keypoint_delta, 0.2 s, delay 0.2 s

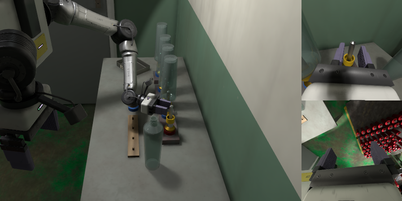R -208 375 382, 0 100 0, -15 0 -99, 94. L 81 754 989, 92 0 -38, -38 0 -92, 38. Base. Camera 915, 1 59 81, 100 -2 0

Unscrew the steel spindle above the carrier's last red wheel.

R500499500 L530500488516500536486500466 B500500500
